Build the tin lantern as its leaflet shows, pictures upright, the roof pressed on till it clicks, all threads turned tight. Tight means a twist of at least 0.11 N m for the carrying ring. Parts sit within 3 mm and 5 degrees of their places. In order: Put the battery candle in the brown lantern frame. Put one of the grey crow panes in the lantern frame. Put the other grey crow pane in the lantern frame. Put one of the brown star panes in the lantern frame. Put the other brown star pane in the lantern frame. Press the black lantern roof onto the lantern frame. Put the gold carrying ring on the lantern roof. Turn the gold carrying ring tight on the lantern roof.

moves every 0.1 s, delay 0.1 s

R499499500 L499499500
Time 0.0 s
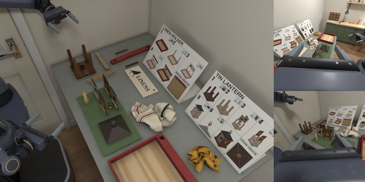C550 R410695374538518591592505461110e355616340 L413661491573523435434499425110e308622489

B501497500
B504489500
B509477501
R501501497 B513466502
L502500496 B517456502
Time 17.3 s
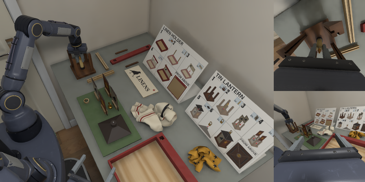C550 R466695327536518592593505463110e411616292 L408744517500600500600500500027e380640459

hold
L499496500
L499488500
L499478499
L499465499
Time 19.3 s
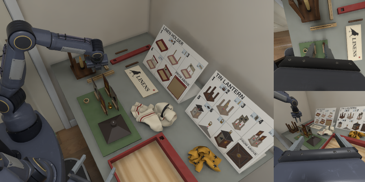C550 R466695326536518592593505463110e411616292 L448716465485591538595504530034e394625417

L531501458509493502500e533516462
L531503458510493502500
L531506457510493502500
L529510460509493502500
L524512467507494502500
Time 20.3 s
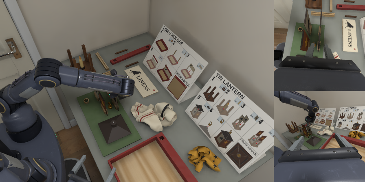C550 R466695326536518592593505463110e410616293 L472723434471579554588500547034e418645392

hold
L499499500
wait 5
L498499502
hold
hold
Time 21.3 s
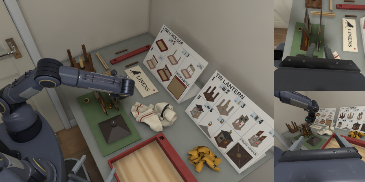C550 R466695326536518592593505463110e411616293 L472723434471579554588500547034e418644392

hold
L496506505
L494513510501500500500
L492518513
L491520514500500500466
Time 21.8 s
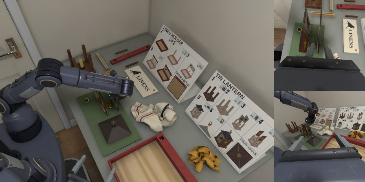C550 R466695326536518592593505463110e411616293 L470728438471578555588500547034e419645393

L492517513
L494512509
L496506505
L498502502
hold
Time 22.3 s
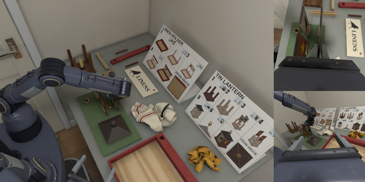C550 R466695326536518592593505463110e411616292 L468734442471578555588500547006e420646394

hold
L499491500
L498481501
L497470507e491488501
L495464515
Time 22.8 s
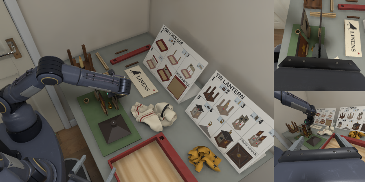C550 R466695326536518592593505463110e411616292 L467727443471578555588500547006e418643395

L493464528
L490466541
L488468548
L488469547
L488468547
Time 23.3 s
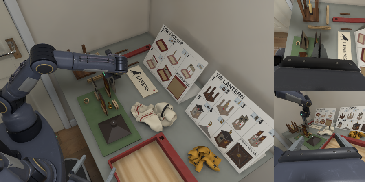C550 R466695326536518592593505463110e411616292 L464711460471579554588500547006e412637403

L488468547500499501500
L487469548
L486471547
L482474546e493498519
L477476547
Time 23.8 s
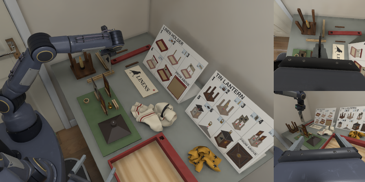C550 R466695326536518592593505463110e411616292 L458695485469579554588501548006e408634416

L472481547501499500500
L468485546
L464492542
L460497539500500500500
L457502535
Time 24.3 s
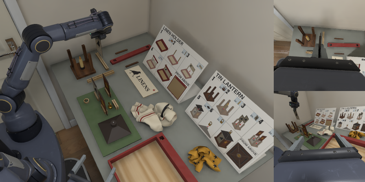C550 R466695326536518592593505463110e411616292 L440688511469578554587501549006e399631428

L456506531500499500500
L459508526
L464508521
L474507514
L483504508
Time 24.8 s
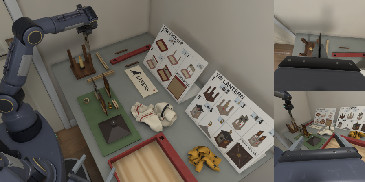C550 R466695327536518592593505463110e411616292 L421692523468578553587501550006e391628433

L492501504
L497500501
hold
hold
L499499499
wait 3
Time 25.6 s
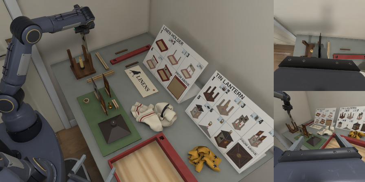C550 R466695327536518592593505463110e411616292 L419693525468578554587501550006e389628434

hold
L499499499
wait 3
L499501499
L500503499
L500504500
L499505500
L499506500e505502499
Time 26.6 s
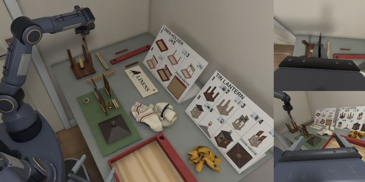C550 R466695327536518592593505463110e411616292 L419694525468578554587501550006e390628434

L499505499
L499505499
L499504499
L499503500
hold
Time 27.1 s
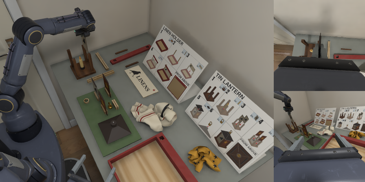C550 R466695327536518592593505463110e411616292 L419697525468578554587501550006e391629434

hold
L499499499
L499500499
L499505499
L499512499
L499519499500500499500
L499524499
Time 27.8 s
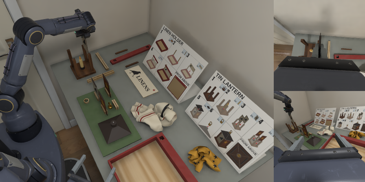C550 R466695327536518592593505463110e411616292 L419701525468578554587501550006e393630434

L498531499
L499538499
L499540499
L499539499
L499531499
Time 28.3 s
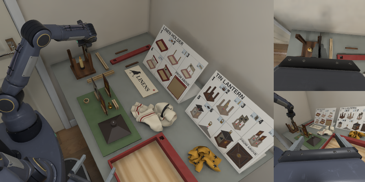C550 R466695327536518592593505463110e411616292 L418720525469578554587501550006e399635437

L499526499
L499517499
L499512499
L499505499
hold
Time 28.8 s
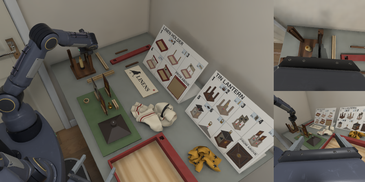C550 R466695327536518592593505463110e411616292 L418731525469578554587500550006e403639439

hold
L499499500500500500518
hold
hold
hold
hold
